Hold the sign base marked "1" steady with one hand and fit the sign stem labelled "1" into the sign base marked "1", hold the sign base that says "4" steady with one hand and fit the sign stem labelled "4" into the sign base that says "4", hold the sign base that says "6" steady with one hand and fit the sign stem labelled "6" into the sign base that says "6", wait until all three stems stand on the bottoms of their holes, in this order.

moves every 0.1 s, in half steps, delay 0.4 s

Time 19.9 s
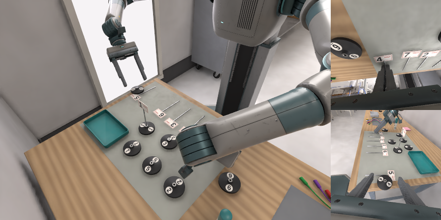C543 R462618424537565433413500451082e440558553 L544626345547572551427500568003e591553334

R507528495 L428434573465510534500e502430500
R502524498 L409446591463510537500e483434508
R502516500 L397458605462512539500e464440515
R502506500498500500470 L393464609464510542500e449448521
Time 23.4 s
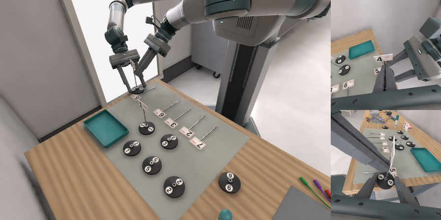C543 R463626422538564433413500451059e440562550 L463609425438568461451506587003e535526381

hold
L504496499502500498500
hold
hold
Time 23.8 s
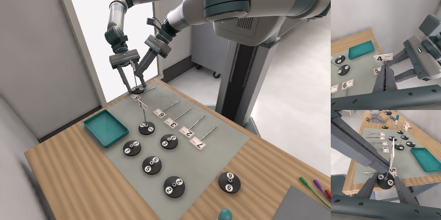C543 R463626422538564433413500451059e440562550 L463609425437566460451506587003e534527381

L504494501
L504490501
L502488500
L502488500
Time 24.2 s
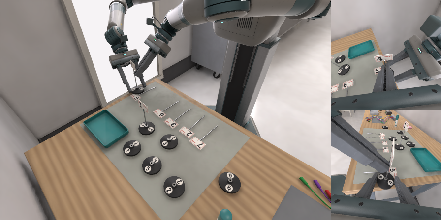C543 R463626422538564433413500451059e440562550 L463609425438568461451505587003e535527381

hold
hold
hold
hold
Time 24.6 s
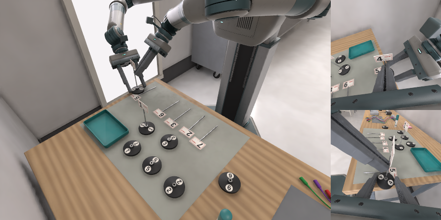C543 R463626422538564433413500451059e440562550 L463608425438568461451505587003e535526381

hold
L504502501
L504506501
L504510501
L502512500
L502512498
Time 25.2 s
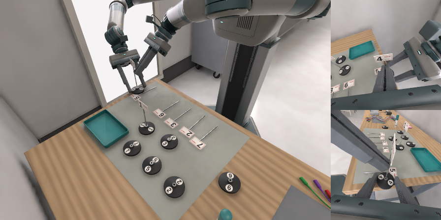C543 R463626422538564433413500451059e440562550 L463607425438568461451505587003e535525381

L504514499
L504514499
L504514501
L504512501
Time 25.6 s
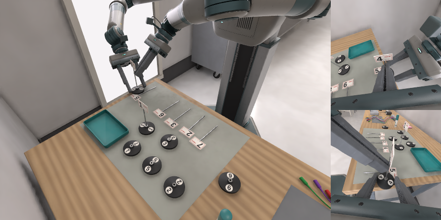C543 R463626422538564433413500451059e440562550 L463609425438568461451505587003e535527381

L504512501
L504510501
L502508500
hold
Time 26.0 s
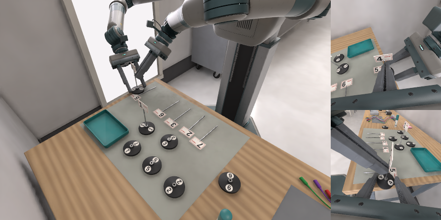C543 R463626422538564433413500451059e440562550 L463612425438568461451505587003e535528381

L502498500500500500500
L504498499500500498500
hold
hold
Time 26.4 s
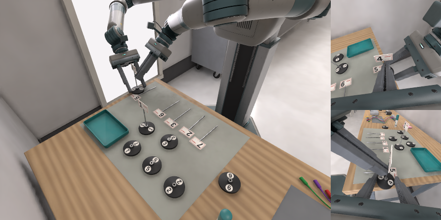C543 R463626422538564433413500451059e440562550 L463613425437567461451505587003e534530381

hold
L502498500
L502498500500500500523
hold
R502498500500500500523 L504498501502500500500
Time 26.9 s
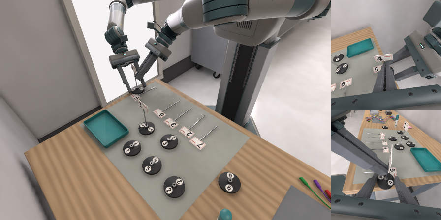C543 R463626422538564433413500451059e440562550 L463613425438567461451506587003e534529381

L519482509
L538462517504500499500
R501488504 L563450511510498487500
R496478512 L580452493518494472500
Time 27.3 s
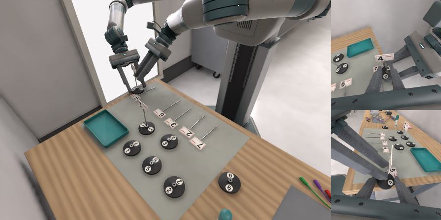C543 R463626422538564433413500451059e440562550 L463613425438568461451506587026e534529381

R491464519 L583468469526492459500
R489456525 L577486452533490450500
R486446528 L568500443537488447500
R484438530 L561508438540488445500
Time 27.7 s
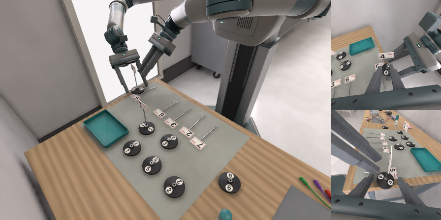C543 R463625423538564433413500451082e440562550 L470607427440571463451504587026e536526380

R484432532498500500500 L557512435539488447500
R488426533496500497500 L555514435539490447500
R488424529 L555516435539490449500
R491426525494498497500 L553518436541488449500
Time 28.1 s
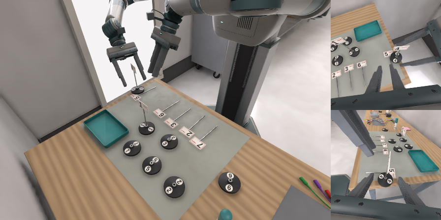C543 R460618427538564433413500451082e441559555 L482605419465590475447503585026e546521367

R491432521 L551526438541488449500
R494438517494500497500 L548532440541488451500
R496444516496500497500 L541546451538490455500
R498452512496500497500 L533558462534490460500
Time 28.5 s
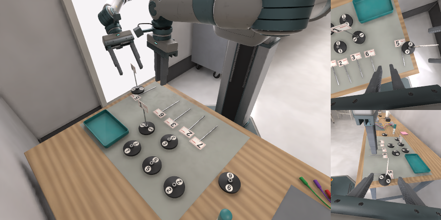C543 R457606432538562432412500452082e443555561 L491608408496600495442502582026e556526356

R499460510 L523564479527492467500
R499466508496500497500 L513562490519494476500
R499476506 L506544497512496487500
L504524499505498495500
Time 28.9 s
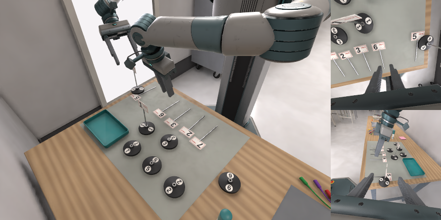C543 R456596435539560430413500451082e444552566 L498614398524595519437500578026e560537351

hold
hold
L502498500
hold
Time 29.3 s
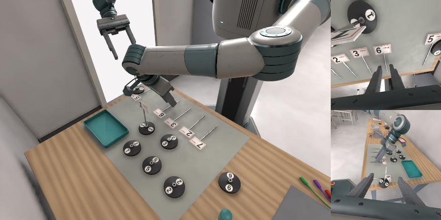C543 R455591436539558429413500451082e445551568 L500624396536588531434500576026e558549353

L502500500
L502504500
L502508502498500502500
L502512502
L502512500
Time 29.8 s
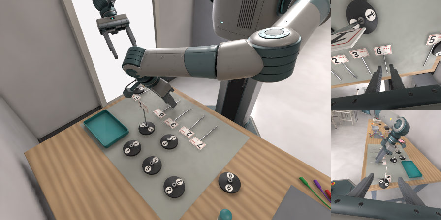C543 R455590437540558429413500451082e445551568 L500624396536588531434500575026e557550353

L502514500
L502512500
L504510501
L504498501
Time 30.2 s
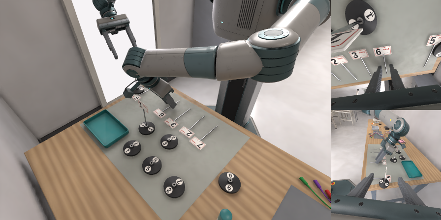C543 R455590437540558429413500451082e445551568 L500626396535588531434500575026e557551353

hold
hold
hold
hold
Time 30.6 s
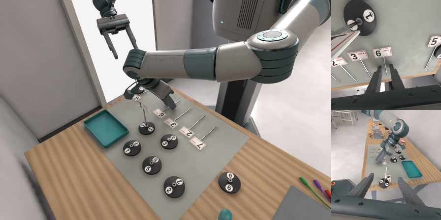C543 R455590437540558429413500451082e445551568 L500627396535589530434500576025e557552353

hold
L502498500500500500474
hold
hold
hold
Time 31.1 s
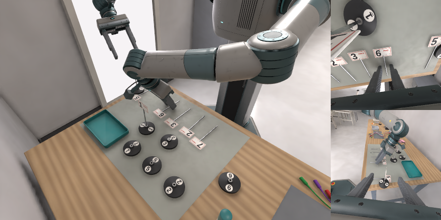C543 R455590437540558429413500451082e445551568 L500627396535589530434500575026e557551353

hold
hold
R522492475 L504476499497502506500
R539486447502500502500 L507452495490504511500
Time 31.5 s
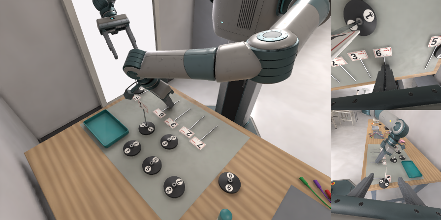C543 R455590437540558429413500451082e445551568 L500627396535588530434500575003e557552353

R566482412 L516430472481508524500
R581482392504500503500 L532424444473512533500
R591486377e461494372 L548432412468516542500
R598488370e465490358 L559442391465518548500
R599494366e472488345 L565454378465518552500
R599496366e481488338 L567462374465518552500
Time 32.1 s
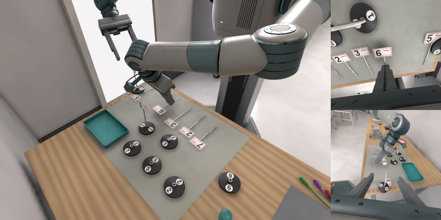C543 R460589429539559429413500451082e442551561 L500621395531592525436500577003e560546351

R597494366500500502500e490482337 L570466370466518554500
R599496368 L572470368466520554500
R599498368 L572472366468520556500e718522469
R599496366502502502500 L572472366470520557500
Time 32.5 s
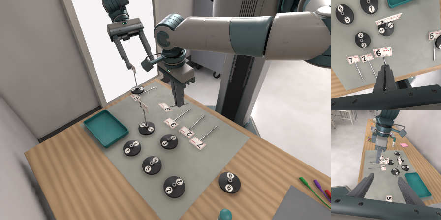C543 R475588408539560431413501451082e436549539 L509611378506600504444500583003e581534338

R597498368 L572474368472518559500
R597500368 L572478370472518559500
R595504367e554500342 L570480372474518559500
R595506367e565500345 L565482376476518559500
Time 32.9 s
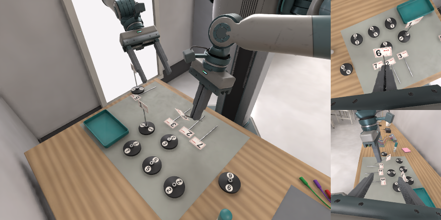C543 R491587385539561431413500451082e435547511 L520606356474596487454499589003e615534329

R594510369500500500500 L557490389478516556500
R594514371 L549500408481514552500
R592524371500502502500 L535518438486512543500
R588536375500502502500 L521532466490510531500
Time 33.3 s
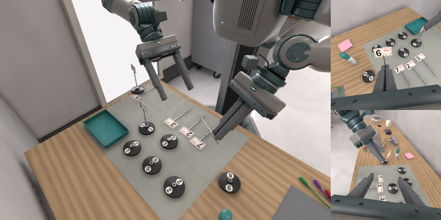C543 R507588362539562432413500451082e442545483 L531603333442578478464499593003e654542332

R578564387502502502500 L508528487496506518500
R566590402e595554408 L502516498
R551608424 L500502502499500504500
R538608443500502502500
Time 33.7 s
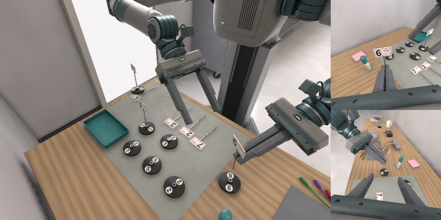C543 R523590339539562432413501451082e455546459 L540603316419554477473500596003e677549341

R525594461
R516574472
R506546485
hold
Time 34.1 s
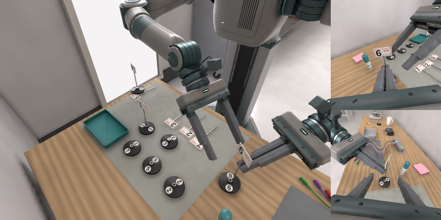C543 R536603321538564433413501451082e470554442 L541607314415547479475499597003e679551343

R500506502500500500500
hold
L499498504
hold
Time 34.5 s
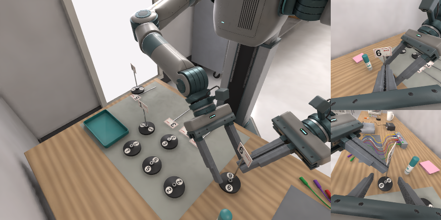C543 R540617315538564433413500451082e478562437 L541606314414547478475499597003e679551343

R500506500 L499500504
R501522496 L497504506
R503534494 L497506508
R503538496 L497508508
